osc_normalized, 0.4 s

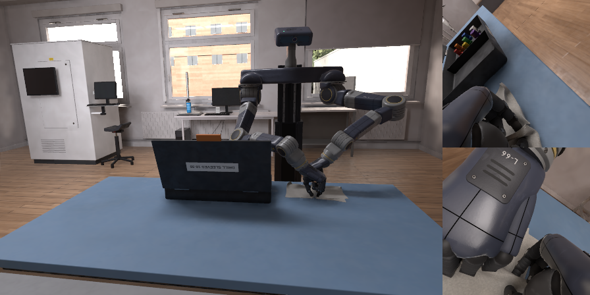R 501 86 12, -8 1 -100, 6 100 0, 1, tips 17 35 121, 17 58 123, 7 43 69, -10 40 61, -21 40 55. L 408 86 13, 6 0 -100, 5 100 0, 2, tips 16 -35 122, 17 -59 123, 6 -43 69, -10 -40 61, -21 -40 55. Base. Camera 1700 -74 470, -96 -18 -21, -18 98 -3

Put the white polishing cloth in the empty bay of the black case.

[0.000, 0.000, 0.000, 0.000, 0.000, 0.000, 0.81, -0.004, -0.040, 0.012, -0.007, 0.036, 0.014, 0.001, 0.000, -0.002, 0.001, 0.000, 0.003, -0.005, -0.003, 0.008, 0.000, 0.000, 0.000, 0.000, 0.000, 0.000, 0.81, -0.001, 0.035, 0.011, -0.005, -0.030, 0.009, 0.000, 0.000, -0.002, 0.001, 0.000, 0.003, -0.005, -0.002, 0.007, 0.000, 0.000, 0.000]
